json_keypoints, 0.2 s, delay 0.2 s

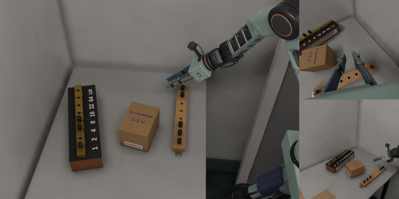R 497 -318 935, 70 -14 -70, -20 -98 -1, 26. Base. Camera 472 706 1907, 7 -69 -72, -99 -10 0
{"arm": {"points": [412.8, -301.4, 1018.5, 501.5, -295.2, 934.6, 492.5, -340.2, 934.4]}, "base": [0.0, 0.0, 0.000]}

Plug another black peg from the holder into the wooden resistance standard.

{"arm": {"points": [362.7, -330.2, 979.7, 451.2, -326.2, 895.6, 441.2, -371.0, 895.4]}, "base": [-0.1, 0.0, 0.000]}
